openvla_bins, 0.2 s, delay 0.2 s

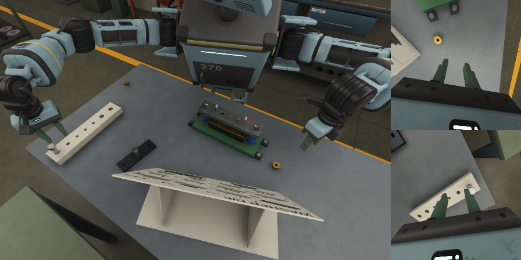R -472 20 665, 2 61 79, -81 48 -34, 40. L 359 43 614, 2 61 79, 87 -40 29, 37. Base. Camera 650, -2 -61 -79

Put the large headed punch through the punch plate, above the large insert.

118 132 131 128 128 128 92 128 128 128 128 128 128 85 128 128 128
